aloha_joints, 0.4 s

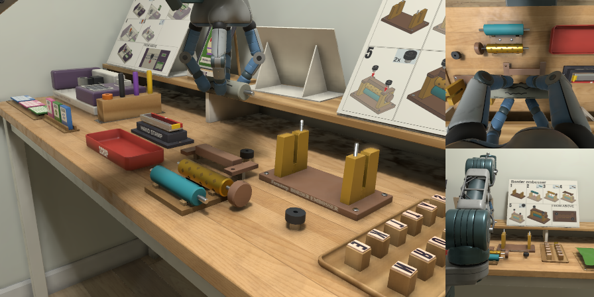R joints 82 -81 46 43 -38 91 -4, 568 -128 166, 0 -1 -100, 75 66 0, 42, tips 0 -31 156, 30 0 157, 0 30 157, -30 0 157. Torso joints 521. Base. Camera 87 -639 280, 65 69 -32, 73 -69 1
[1.432, -1.415, 0.802, 0.756, -0.670, 1.583, -0.063, 0.26, 0.000, -0.031, 0.156, 0.030, 0.000, 0.157, 0.000, 0.030, 0.157, -0.030, 0.000, 0.157, 0.521, 0.000, 0.000, 0.000]

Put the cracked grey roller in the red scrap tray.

[1.572, -1.755, 0.834, 0.741, -0.663, 1.569, 0.130, 0.17, 0.000, -0.017, 0.151, 0.010, 0.000, 0.147, 0.000, 0.009, 0.147, -0.008, 0.000, 0.147, 0.521, 0.000, 0.000, 0.000]
